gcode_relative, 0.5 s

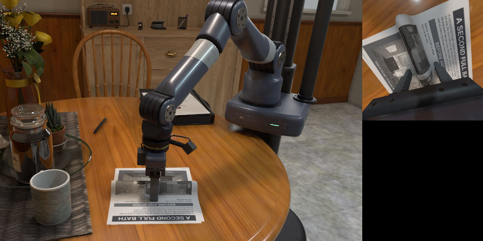R 654 -122 13, 0 -1 -100, 87 49 0, 60. Camera 1298 229 517, -84 -38 -39, -43 90 6

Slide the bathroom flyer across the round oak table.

G91 G1 X0.4 Y-0.2 Z6.7 A-0.1 B-0.1 C0.0 S45.7
